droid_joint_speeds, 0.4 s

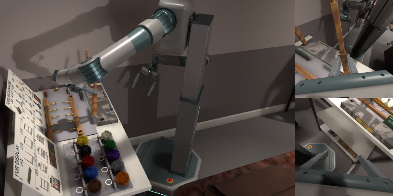R joints -32 10 -14 125 -150 69 -68, 261 -65 816, 24 55 -80, 96 -22 14, 128. L joints 57 64 -87 91 127 -73 -90, 431 318 976, -38 -66 -65, -93 27 27, 23. Torso joints 904. Base. Camera -277 1505 1828, 25 -80 -54, -94 -32 5

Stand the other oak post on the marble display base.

[0.00, 0.00, 0.00, -0.01, 0.00, -0.01, 0.00, 0.00, -0.12, 0.09, 0.02, 0.03, 0.07, -0.39, -1.10, 1.00, 0.002, 0.000, 0.000, 0.000]
